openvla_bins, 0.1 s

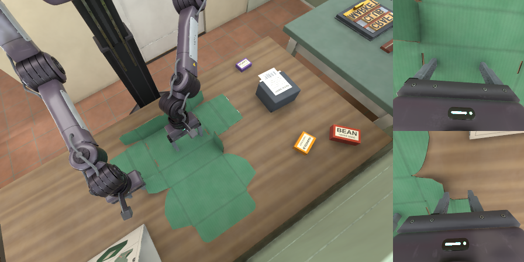R -212 210 688, 8 41 91, -85 51 -15, 42. L -31 37 774, 21 56 80, -84 52 -14, 99. Base. Camera 732, -9 -41 -91

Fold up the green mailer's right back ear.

132 121 122 128 128 128 101 128 128 128 128 128 128 231 128 128 128
